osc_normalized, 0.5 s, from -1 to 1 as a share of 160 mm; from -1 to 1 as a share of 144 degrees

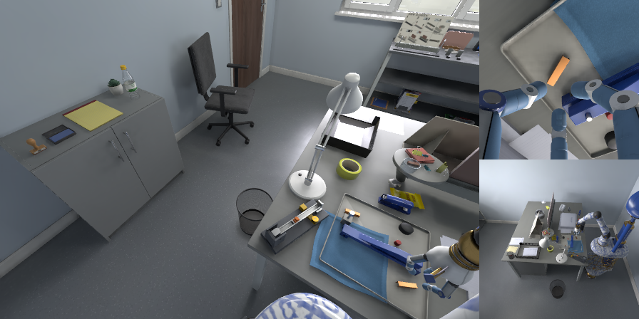R 435 -177 96, -1 0 -100, 91 42 -1, 32, tips 0 -24 147, 20 12 146, -21 12 147. Base. Head 31 46. Camera 8 193 764, 60 36 -72, 52 -85 0

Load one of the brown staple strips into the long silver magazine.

[0.004, 0.008, -0.357, -0.003, -0.001, 0.000, 0.56, 0.000, 0.000, 0.000, 0.000, 0.000, 0.000, 0.000, 0.000, 0.000, 0.000, 0.000, 0.000, 0.000, 0.000]
